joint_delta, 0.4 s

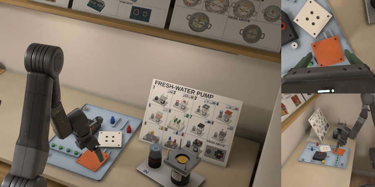R joints 1 39 120 -56 11 85, 482 -83 52, 25 -17 -95, -54 -84 1, 110. Torso joints 533. Base. Camera -711 -540 1219, 81 17 -56, 23 -97 4

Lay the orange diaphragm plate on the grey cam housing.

R469502437784593412500 B500500500
